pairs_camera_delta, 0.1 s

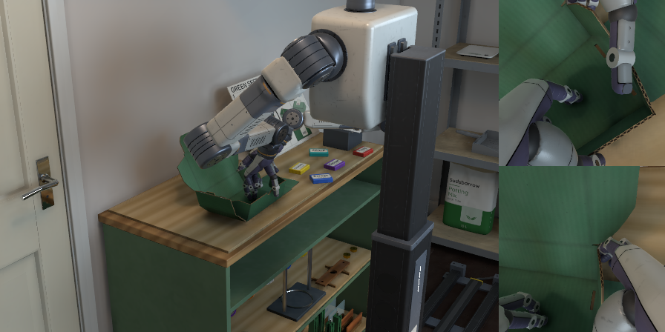R 22 33 2157, -16 90 -41, -77 14 62, 96, tips 15 -32 111, 18 127 109, 4 126 112, -12 126 109, -30 122 88. L 56 86 2065, 31 94 17, 77 -14 -62, 76, tips 18 -19 125, 23 -106 124, 8 -113 124, -10 -40 66, -21 -39 60. Base. Camera 903, 0 -93 -38

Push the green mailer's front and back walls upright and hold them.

R: position x=+8 y=-1 z=-10 rotation rx=-5.2 ry=+0.0 rz=+6.5 thumb thumb_x=+0 thumb_y=+0 thumb_z=+0 index index_x=+4 index_y=-2 index_z=+3 middle middle_x=+0 middle_y=+0 middle_z=+0 ring ring_x=+0 ring_y=+0 ring_z=+0 little little_x=+0 little_y=+0 little_z=-1 | L: position x=+2 y=+11 z=-2 rotation rx=-1.8 ry=+0.9 rz=-2.3 grip=-3 thumb thumb_x=+1 thumb_y=-3 thumb_z=+0 index index_x=+0 index_y=-1 index_z=+0 middle middle_x=+0 middle_y=-1 middle_z=+1 ring ring_x=+0 ring_y=+0 ring_z=-1 little little_x=+0 little_y=+0 little_z=+0 | base forward=+0 left=+0 turn_left=+0.0
